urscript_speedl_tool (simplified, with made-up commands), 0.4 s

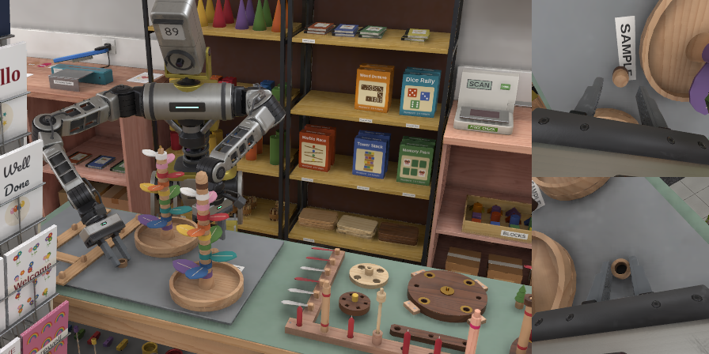R -396 910 1421, 56 69 -45, -63 0 -78, 26. L -141 858 1442, 0 100 0, -62 0 -79, 50. Base. Camera 1800, 0 42 91, 100 0 0

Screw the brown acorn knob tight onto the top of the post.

right: speedl(in_tool([0.022, 0.000, -0.020, 0.00, 0.00, 0.00]), a=5)
right: rq_move(217)
left: speedl(in_tool([0.000, 0.000, 0.000, 0.00, 0.00, 0.00]), a=5)
left: rq_move(139)
set_base([0.000, 0.000, 0.000])
